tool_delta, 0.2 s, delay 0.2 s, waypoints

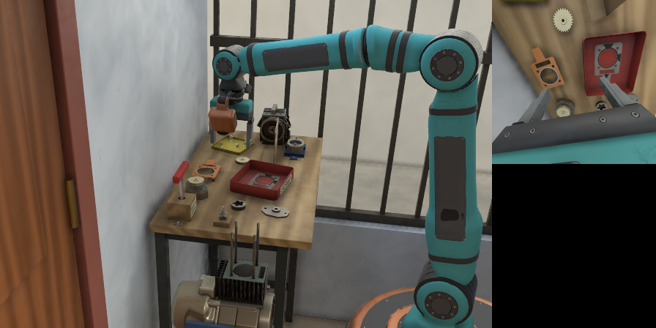R -28 591 1423, 0 100 0, 97 0 -25, 94. Base. Camera 712, 1 42 91, 100 -3 0

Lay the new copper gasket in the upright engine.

R503423555500500490500 B500499501
